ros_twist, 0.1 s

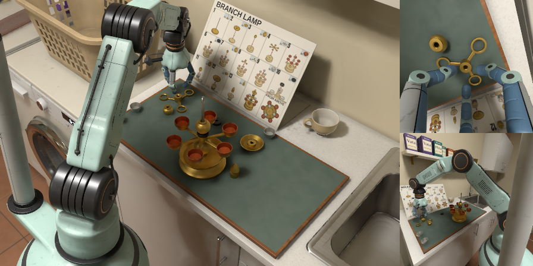R 517 256 79, -1 0 -100, 87 50 -1, 37, tips 0 -27 146, 23 13 146, -23 13 146. Base. Camera -315 -627 1014, 53 49 -69, 68 -73 0

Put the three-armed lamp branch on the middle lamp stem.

twist: {linear: {x: -0.006, y: -0.008, z: -0.062}, angular: {x: 0.00, y: 0.00, z: 0.00}}
gripper: {position: 0.038}
thumb: {thumb_x: 0.000, thumb_y: 0.000, thumb_z: 0.000}
index: {index_x: 0.000, index_y: 0.000, index_z: 0.000}
middle: {middle_x: 0.000, middle_y: 0.000, middle_z: 0.000}
cmd_vel: {linear: {x: 0.000, y: 0.000}, angular: {z: 0.00}}
